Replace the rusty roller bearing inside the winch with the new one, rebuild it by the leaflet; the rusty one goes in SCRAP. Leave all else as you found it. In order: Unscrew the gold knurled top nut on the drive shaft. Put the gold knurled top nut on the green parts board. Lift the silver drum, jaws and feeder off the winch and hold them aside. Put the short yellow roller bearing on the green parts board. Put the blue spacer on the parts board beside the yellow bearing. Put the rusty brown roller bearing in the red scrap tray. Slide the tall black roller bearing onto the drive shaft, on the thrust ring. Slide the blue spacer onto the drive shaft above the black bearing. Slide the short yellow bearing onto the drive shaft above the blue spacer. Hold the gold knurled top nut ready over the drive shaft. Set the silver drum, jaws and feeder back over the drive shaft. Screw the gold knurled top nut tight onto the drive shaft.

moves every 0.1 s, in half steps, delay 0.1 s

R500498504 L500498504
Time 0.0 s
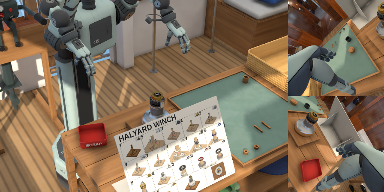C536 R443723598500600501573501431081t513490603i518589604m503589605r489590602e428669678 L535732651500600500428500569081t513510603i518411604m503411605r489410602e506677737

R500492502 L500492504
R500478502e500482498 L500478502e500484498
R498464504e502464498 L498464502e502466496
R498456504e504456498 L498458504e502458498
R498460504e504460496 L500462504e502460498
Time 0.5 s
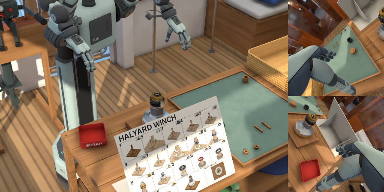C536 R443717598500600501573501431081t513490603i518589604m503589605r489590602e428665678 L535726651500600501428499569081t513510603i518411604m503411605r489410602e505673737

R500472502e502472496 L500472502e502472496
hold
L500498502
hold
hold
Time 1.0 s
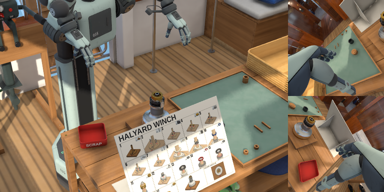C536 R443713598500600501573501431081t513490603i518589604m503589605r489590602e429659678 L535722651500600501428499569081t513510603i518411604m503411605r489410602e506667736

hold
B501500499
B504500491
B509500479
B515499465
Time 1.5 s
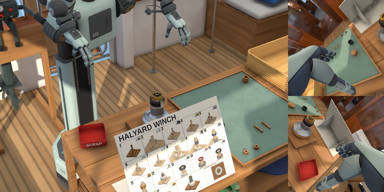C536 R441712598500600500571500430081t513490603i518589604m503589605r489590602e428659677 L534722649500600500429500570081t513510603i518411604m503411605r489410602e506667735

B521499454
B525499444
B528498436
B531497429
B532497426
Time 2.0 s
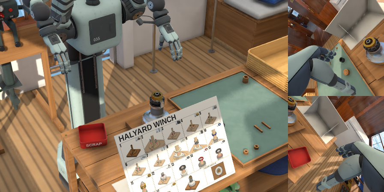C536 R421713587500600501556501417081t513490603i518589604m503589605r489590602e424659669 L522722618500600501445499583081t513510603i518411604m503411605r489410602e511667712

B532498425
B532498426
B531498430
B528498437
B524498446
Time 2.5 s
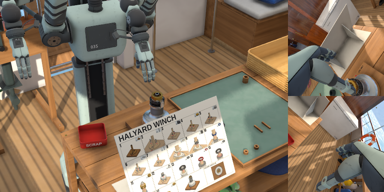C536 R390713581500600501531501405081t513490603i518589604m503589605r489590602e416659659 L496722583500600501469499595081t513510603i518411604m503411605r489410602e511667676

B519498457
B514499468
B508500480
hold
hold
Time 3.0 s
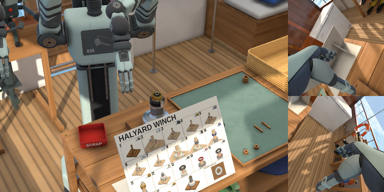C536 R375713581500600501518501402081t513490603i518589604m503589605r489590602e410659655 L480722570500600501482499598081t513510603i518411604m503411605r489410602e507666657

hold
hold
hold
hold
hold
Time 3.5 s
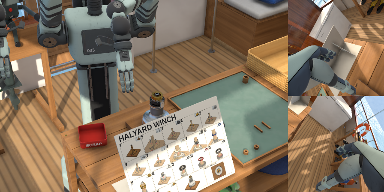C536 R375713581500600501519501402081t513490603i518589604m503589605r489590602e410659654 L481722570500600501482499598081t513510603i518411604m503411605r489410602e507667657

hold
L502498504
Lm500502500
Li498500500m500517498r500511501
Li496500500m500540486r500539494
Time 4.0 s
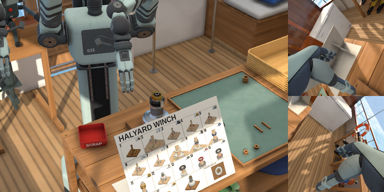C536 R375713581500600501519501402081t513490603i518589604m503589605r489590602e410659654 L481722570500600501482499598081t513510603i518411604m503412605r489410602e507667657

Li496500500m501548466r501552474
Li497500500m502535461r502543458
Lm502515470r502521460
hold
hold
